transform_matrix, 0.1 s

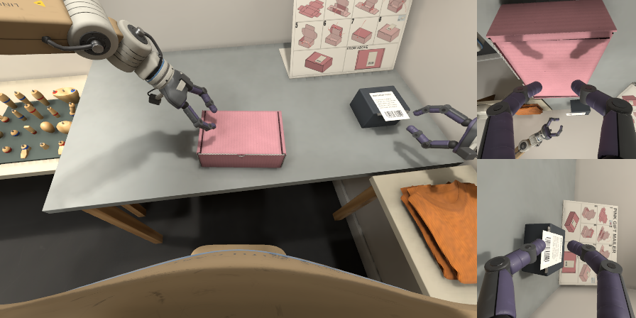R 453 -470 126, 73 57 -37, 40 7 91, 28, tips 0 -23 146, 0 22 147. L 464 69 132, -1 -59 -81, 100 -2 0, 38, tips 0 28 146, 0 -27 147. Base. Head 0 60. Camera 86 -2 565, 50 0 -87, 0 -100 0
right matrix: -0.548 0.400 0.735 0.453 0.818 0.073 0.571 -0.470 0.175 0.914 -0.367 0.126; gripper: 0.028; thumb: 0.000 -0.023 0.146; index: 0.000 0.022 0.147
left matrix: 0.012 1.000 -0.012 0.464 0.808 -0.017 -0.589 0.069 -0.589 -0.003 -0.808 0.132; gripper: 0.038; thumb: 0.000 0.028 0.146; index: 0.000 -0.027 0.147
base: 0.000 0.000 0.000
head: 0.000 1.046

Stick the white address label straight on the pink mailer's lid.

right matrix: -0.528 0.419 0.739 0.462 0.826 0.052 0.561 -0.473 0.197 0.906 -0.374 0.105
left matrix: 0.023 1.000 0.004 0.482 0.849 -0.017 -0.529 0.080 -0.529 0.015 -0.849 0.134; gripper: 0.039; thumb: 0.000 0.027 0.146
head: 0.000 1.044
